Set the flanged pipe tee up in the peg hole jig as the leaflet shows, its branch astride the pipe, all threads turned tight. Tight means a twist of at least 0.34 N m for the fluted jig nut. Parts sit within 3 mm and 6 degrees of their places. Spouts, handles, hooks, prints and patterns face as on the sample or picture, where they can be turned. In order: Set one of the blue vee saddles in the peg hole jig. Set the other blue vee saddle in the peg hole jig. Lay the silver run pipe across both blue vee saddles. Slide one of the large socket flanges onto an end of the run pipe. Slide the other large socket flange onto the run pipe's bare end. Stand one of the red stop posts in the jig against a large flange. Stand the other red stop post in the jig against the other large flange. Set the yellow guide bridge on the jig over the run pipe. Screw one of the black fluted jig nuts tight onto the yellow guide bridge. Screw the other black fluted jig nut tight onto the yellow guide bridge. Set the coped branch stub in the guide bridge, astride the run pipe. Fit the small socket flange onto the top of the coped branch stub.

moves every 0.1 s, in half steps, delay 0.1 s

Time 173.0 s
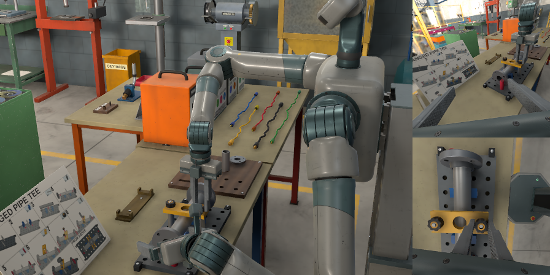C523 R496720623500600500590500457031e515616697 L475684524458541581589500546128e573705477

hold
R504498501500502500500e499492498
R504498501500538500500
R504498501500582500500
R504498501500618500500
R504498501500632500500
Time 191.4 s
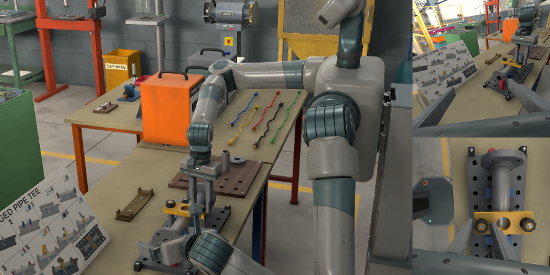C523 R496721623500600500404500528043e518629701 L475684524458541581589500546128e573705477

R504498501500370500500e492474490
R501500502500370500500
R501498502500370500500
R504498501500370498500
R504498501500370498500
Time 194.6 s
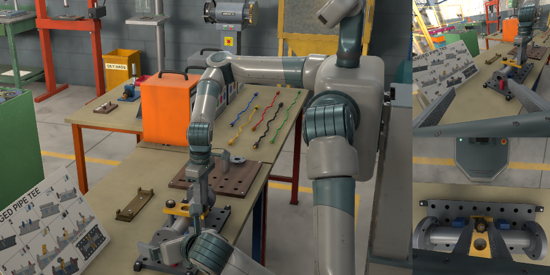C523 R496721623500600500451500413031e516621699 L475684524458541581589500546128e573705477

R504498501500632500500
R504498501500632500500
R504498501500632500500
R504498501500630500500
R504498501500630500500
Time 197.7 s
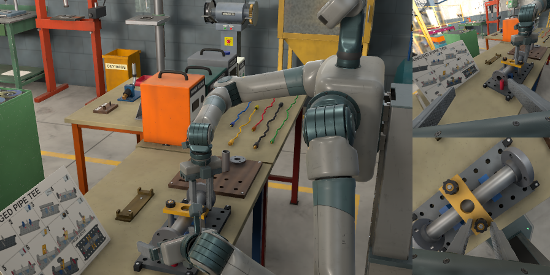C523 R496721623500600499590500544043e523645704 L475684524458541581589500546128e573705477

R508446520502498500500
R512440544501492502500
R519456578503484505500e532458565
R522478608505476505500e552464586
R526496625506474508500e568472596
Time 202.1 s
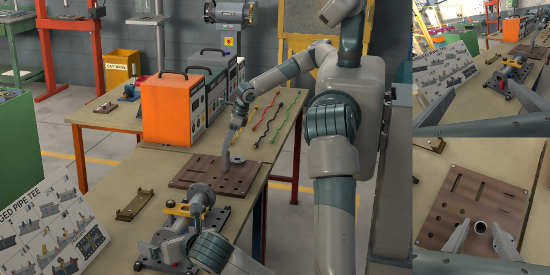C523 R519726748467594503511500599054e616625759 L476683524458541581589500546128e572705477

R502542499e482510500
R500522498e484504500
R502510499e492504500
Re498502500
hold
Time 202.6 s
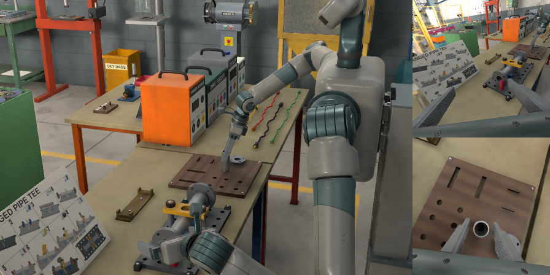C523 R519734748467594503511500599054e613626759 L476683524458541581589500546128e572705477

hold
R500498498500500500460
R500498498500500500460
R500498498500500500460
R502498499500500500490
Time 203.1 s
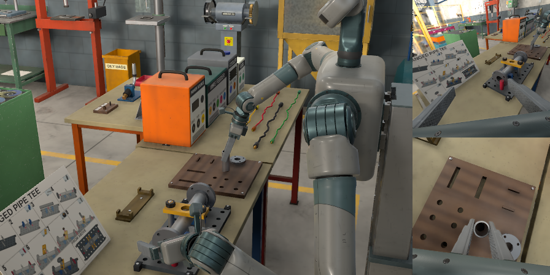C523 R519734748467594503511500599033e613627759 L476683524458541581589500546128e573705477

R502498499500500500490
R502498499500500500490
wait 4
R502484499
R502468499
R499438496
R495416485500502502500
R486412454500508502500
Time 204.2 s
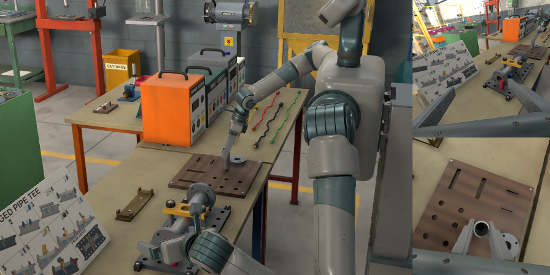C523 R519727748467594503511500599033e616624759 L475683524458541581589500546128e573705477

R476424418500514500500
R465442393500518500500e440496500
R462456382500520500500e418500497
R463464378500520500500e407502495
R463466376500520500500e394506489
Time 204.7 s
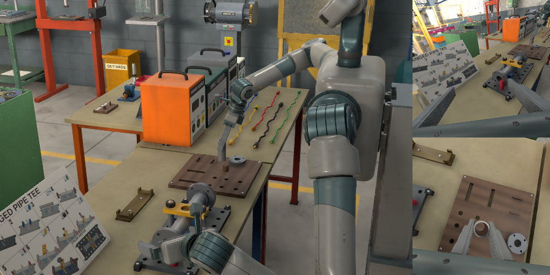C523 R513713729468594507522500597033e605623759 L475683524458541581589500546128e573704478

R465466379500520500500e383504483
R465466379500520500500e378506477
R463466378500520500500e371504470
R463468376500520500500e364502460
R463466378500520502500
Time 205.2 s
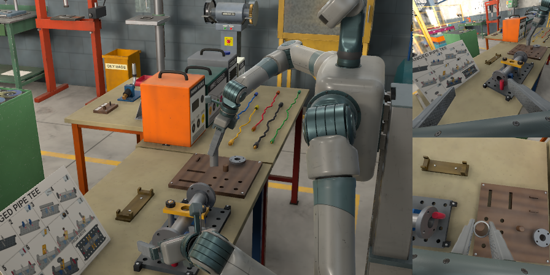C523 R505707704469594512536500593033e584624755 L475683524458541581589500546128e572705477

R465466379500522500500
R465466379498522500500
R465466377498520500500e365496419
R465466379500520500500e369494410
R465466379500520502500e375490401
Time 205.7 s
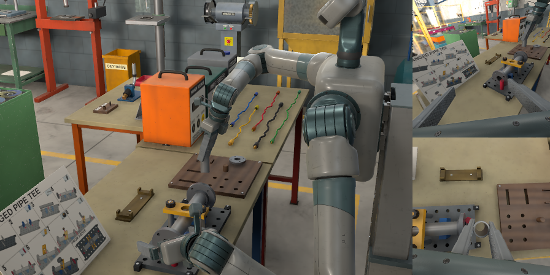C523 R497700677472594517551500586033e554625741 L475684524458541581589500546128e572705477

R465466379500520502500
R467466379500520502500
R465466379500520500500
R466470381500520500500
R466486381500520502500e421498381
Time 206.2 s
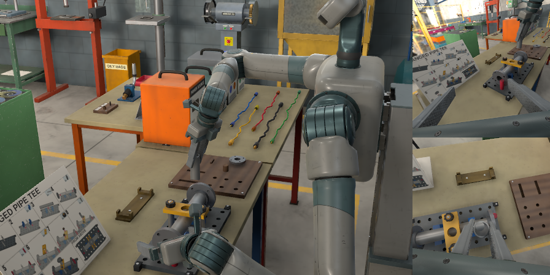C523 R488692648475594522565500576033e524623712 L475684524458541581589500546128e573705477

R469506388498518501500e433490384
R478542419500514502500e453498411
R488570454e474520443
R497572485e491532475
R502554499498500501500
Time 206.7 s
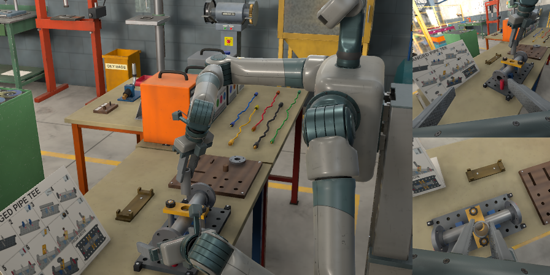C523 R482699628477594525573500569033e514625694 L475684524458541581589500546128e573705477

R503526503
hold
R502500500
hold
hold
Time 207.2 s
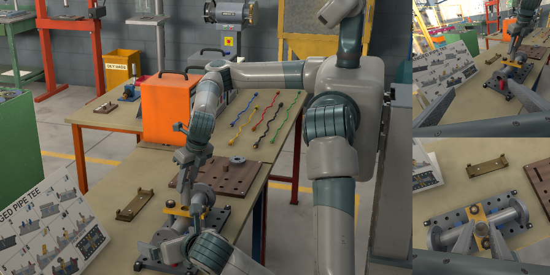C523 R482705628477594524573501569033e515627694 L475684524458541581589500546128e573705477

hold
hold
R505498503
hold
R505498503
R503496503
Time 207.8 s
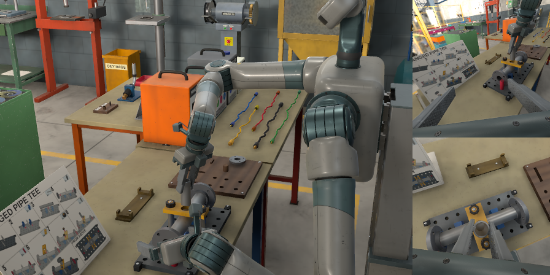C523 R482705629477594524573501569033e515628694 L475684524458541581589500546128e573705477

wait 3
R502500500
R501504502
R501508502500502498500
R501508502
R502508500
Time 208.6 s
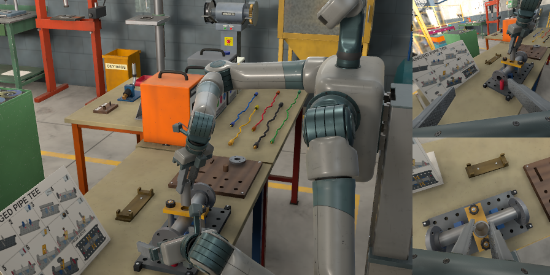C523 R482706629477594524573500568033e515628694 L475684524458541581589500546128e573705477

R502510500502500500500
R502510500
R502510500
R502510500
R504510501
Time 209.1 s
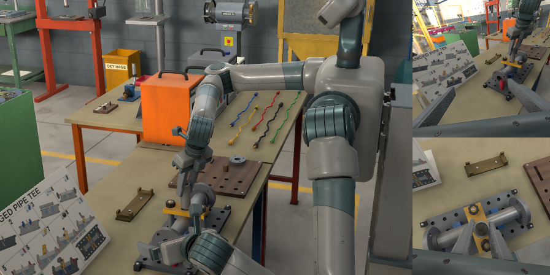C523 R482709629478594525573499568033e515630693 L475684524458541581589500546128e573705477

R504510501
R503510503
R501510502
R501510502
R502510500
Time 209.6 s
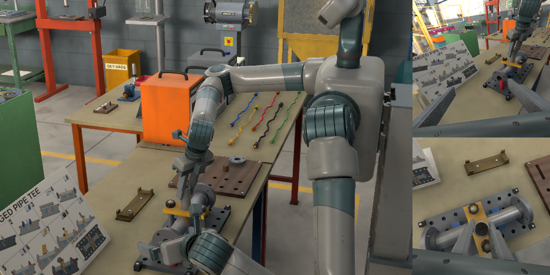C523 R482712629478594525573499568033e515632693 L475684524458541581589500546128e573705477

R502508500
R502506500
hold
R503500503500500502514
hold
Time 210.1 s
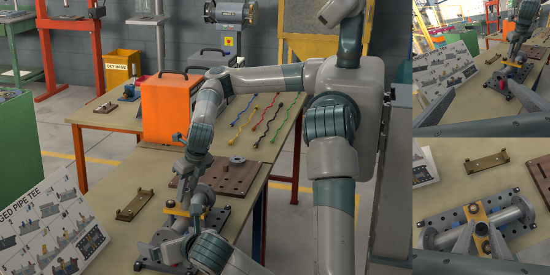C523 R482713629478594525573499568033e515633693 L475684524458541581589500546128e573705477

hold
R502498500
hold
hold
hold
R503484503
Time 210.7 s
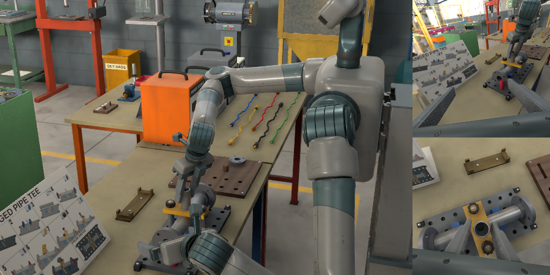C523 R482714629477594525573500568047e515633693 L475684524458541581589500546128e572705477

R503468503
R501436502
R504414507e498444510
R518416539500504500500e512444538
R533438578500508500500e532456573
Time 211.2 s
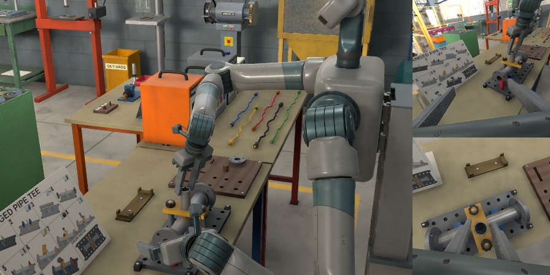C523 R482705629477594525573500568047e515628694 L475684524458541581589500546128e573705477

R544476611500510500500e551478598
R549504624500512500500
R550522627500512498500
R551528625500512498500
R551530623500512498500
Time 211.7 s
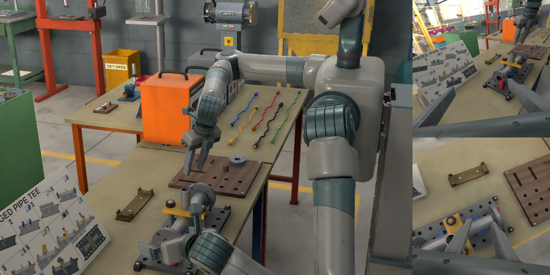C523 R491700654479594526578500562047e529624719 L475683524458541581589500546128e572705477

R551530625500512500500e593512596
R551530625500512500500e598508591
R551530625500512500500e601502585
R551530625502512500500e603502578
R551530625502510500540
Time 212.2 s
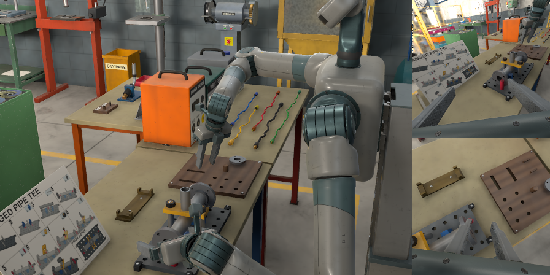C523 R501707681482594528584500555047e551625739 L475684524458541581589500546128e573705477

R549528624502512500540
R551530625500512500539
R551530625500512500500e615500552
R550530627500512500500e615494545
R549530624502512500500
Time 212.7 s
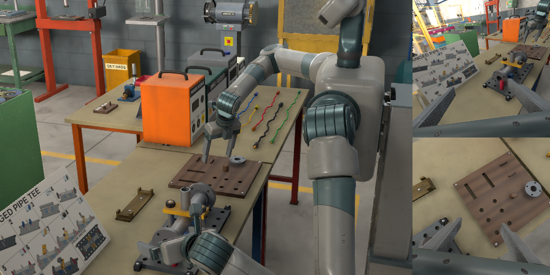C523 R512714709484594530588500547094e577626753 L476683524458541581589500546128e573705477

R549530623502512500500
R549528623502510500500
R551528625500510500500e598492519
R551528625500512500500
R549530624500512500500
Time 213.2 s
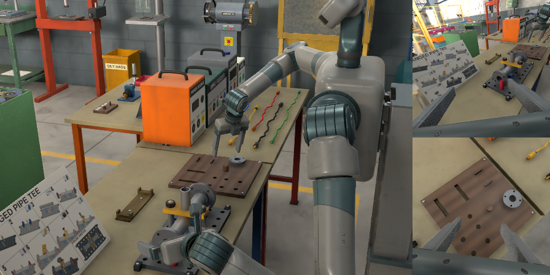C523 R522721737487594531592500539094e600625758 L476683524458541581589500546128e572705477

R549530623502512500500
R548532620502512500500
R545540607501510502500
R537550587501508502500
R524550555
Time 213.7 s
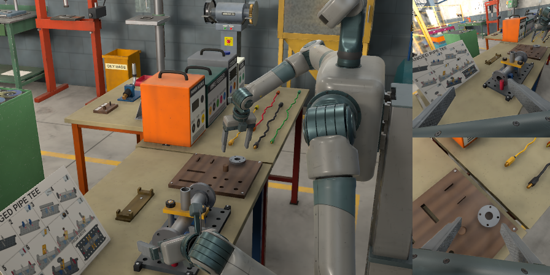C523 R532729763489594532595500531094e613626759 L476683524458541581589500546128e572705477

R511542523e488508499
R503524505
R499508498500500500500
R500500498
hold
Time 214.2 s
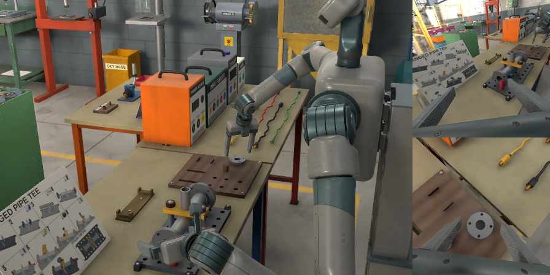C523 R534736768490594532595500530094e612627759 L475683524458541581589500546128e572705477

hold
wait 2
R501498496
hold
R501498496
hold
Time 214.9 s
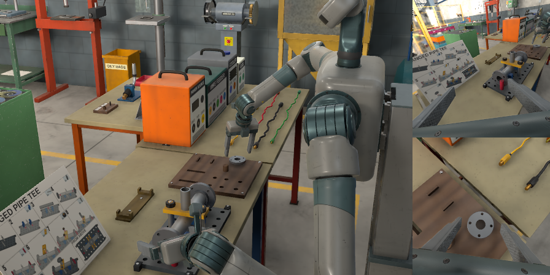C523 R534736768490594532595500530094e612627759 L476683524458541581589500546128e572705477

hold
R500504498
R500514498
R500530498
R500540500502500500500
R500540498
